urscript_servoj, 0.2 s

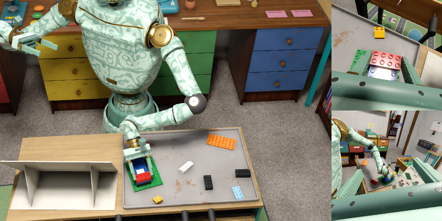R joints 56 42 -18 117 -78 80 -79, 414 -115 475, -7 99 -11, 91 11 40, 110. L joints 57 53 -85 108 44 -112 -29, 499 365 65, 52 58 -63, 73 -68 -1, 62. Torso joints 281. Base. Camera 1379 903 1490, -63 -31 -71, -47 88 2
servoj([0.9854, 0.7326, -0.3131, 2.0385, -1.3631, 1.3918, -1.3823]) # right
rq_move(0) # right
servoj([0.9981, 0.9174, -1.4777, 1.8890, 0.7756, -1.9464, -0.5077]) # left
rq_move(111) # left
set_torso([0.281])
set_base([0.000, 0.000, 0.0000])

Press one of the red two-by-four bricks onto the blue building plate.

servoj([0.9921, 0.7280, -0.3203, 2.0307, -1.3668, 1.3929, -1.3827]) # right
servoj([0.9942, 0.9067, -1.4888, 1.8475, 0.7567, -1.8896, -0.5290]) # left
rq_move(134) # left
set_base([0.000, 0.000, -0.0004])
